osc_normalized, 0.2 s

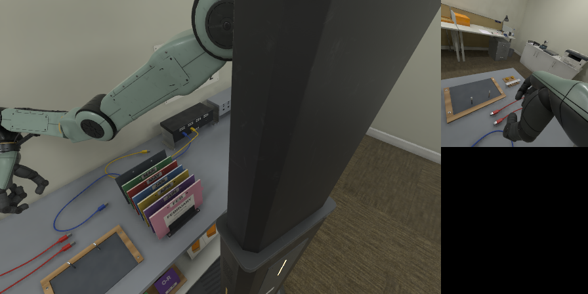R 361 528 990, -23 -20 -95, -76 65 4, 21, tips 22 28 129, 23 84 130, 8 52 89, -13 48 79. Base. Camera -260 237 1552, 63 -39 -67, -53 -85 0

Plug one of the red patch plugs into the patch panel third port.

[0.000, -0.002, -0.019, 0.000, 0.000, 0.000, 0.62, 0.000, 0.000, 0.000, 0.000, 0.000, 0.000, 0.000, 0.000, 0.000, 0.000, 0.000, 0.000, 0.000, 0.000, 0.000]
